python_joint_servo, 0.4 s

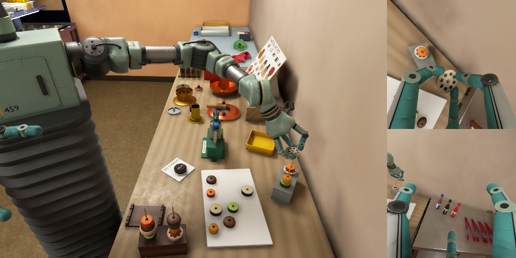R joints 46 20 -23 136 70 -83 140, 500 -5 506, 63 77 -7, 76 -63 -14, 142, tips 0 -82 147, 71 41 147, -71 41 147. L joints 50 83 -59 81 75 -64 -110, 484 721 232, 44 42 -80, 57 55 61, 33, tips 0 17 142, 27 -9 145, -27 -8 144. Torso joints 479. Base. Camera 886 129 764, -73 38 -57, 47 88 -2
right.servo_j([0.810, 0.347, -0.400, 2.368, 1.225, -1.450, 2.445])
right.gripper.move(0.142)
right.move_thumb(0.000, -0.082, 0.147)
right.move_index(0.071, 0.041, 0.147)
right.move_middle(-0.071, 0.041, 0.147)
left.servo_j([0.868, 1.444, -1.026, 1.413, 1.301, -1.111, -1.917])
left.gripper.move(0.033)
left.move_thumb(0.000, 0.017, 0.142)
left.move_index(0.027, -0.009, 0.145)
left.move_middle(-0.027, -0.008, 0.144)
torso.move(0.479)
base.move(0.000, 0.000, 0.000)

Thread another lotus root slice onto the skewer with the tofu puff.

right.servo_j([0.810, 0.348, -0.399, 2.369, 1.226, -1.450, 2.445])
left.servo_j([0.846, 1.415, -1.033, 1.355, 1.277, -1.055, -1.948])
left.gripper.move(0.018)
left.move_thumb(0.000, 0.017, 0.141)
left.move_index(0.010, -0.006, 0.139)
left.move_middle(-0.009, -0.006, 0.138)
